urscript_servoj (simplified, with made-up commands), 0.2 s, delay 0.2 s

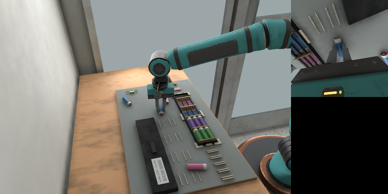R joints 38 6 101 1 72 80, 571 -402 31, 1 0 -100, 88 -47 0, 18. Camera 993 235 648, -39 -71 -58, -86 51 -6
servoj([0.6712, 0.1070, 1.7631, 0.0093, 1.2651, 1.3913])
rq_move(214)

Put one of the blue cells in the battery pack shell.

servoj([0.6701, 0.1025, 1.7443, 0.0092, 1.2878, 1.3922])
rq_move(221)
